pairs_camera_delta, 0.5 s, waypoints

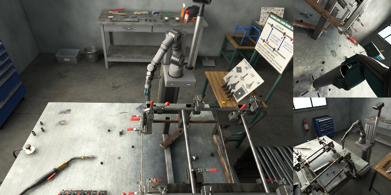R 11 -37 1568, -2 76 65, -40 59 -70, 30, tips 14 17 104, 18 61 105, 4 59 105. Base. Camera 1198, 3 -75 -66

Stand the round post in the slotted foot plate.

position x=-3 y=+13 z=+14 rotation rx=+0.0 ry=+0.1 rz=+0.3 grip=-15 thumb thumb_x=+3 thumb_y=+28 thumb_z=-9 index index_x=-2 index_y=-20 index_z=-6 middle middle_x=+0 middle_y=-9 middle_z=-3 | base forward=+0 left=+0 turn_left=+0.0
